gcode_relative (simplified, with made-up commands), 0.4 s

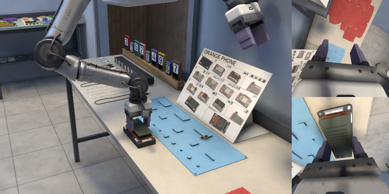R 239 -223 55, 0 0 -100, -25 -97 0, 59. L 624 -116 441, 56 0 -83, -1 -100 -1, 63. Base. Camera 1060 -900 645, -69 60 -41, 66 75 0

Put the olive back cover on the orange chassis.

T1 G91 G1 X-0.2 Y-0.4 Z-4.6 A0.0 B0.0 C0.0 S56.2
